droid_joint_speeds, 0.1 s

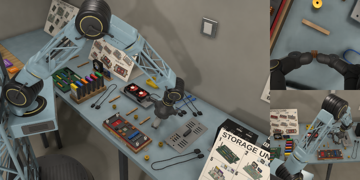R joints 26 41 9 101 10 53 -75, 664 -140 33, -14 29 -95, 65 74 13, 6, tips 0 -17 158, 30 110 168, 0 13 161, -30 110 168. Torso joints 435. Base. Camera 275 -1038 983, 23 76 -61, 96 -28 0

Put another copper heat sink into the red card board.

[0.04, 0.52, -0.04, -0.72, 0.22, 1.18, -0.20, 1.00, 0.000, 0.000, 0.000, 0.000, -0.021, 0.012, 0.000, 0.000, 0.000, 0.000, -0.013, 0.011, -0.007, 0.000, 0.000, 0.00]
